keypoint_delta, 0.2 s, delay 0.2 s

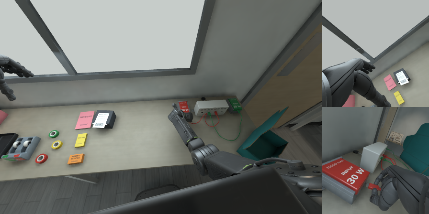R 183 727 473, 2 92 39, 99 -6 10, 1, tips 13 30 90, 16 50 92, 5 38 52, -9 36 47, -18 35 43. L -403 233 262, 0 100 0, 21 0 -98, 81, tips 13 10 103, 18 -89 104, 3 -90 105, -11 -90 102, -24 -88 86. Base. Head -12 52. Camera 772, 0 79 61, 100 0 0

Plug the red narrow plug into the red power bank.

R497501499509498506500499503t506525479i507473475m500500501r500499500l500500500 L500500500501500500501500500 B500500500 E499500
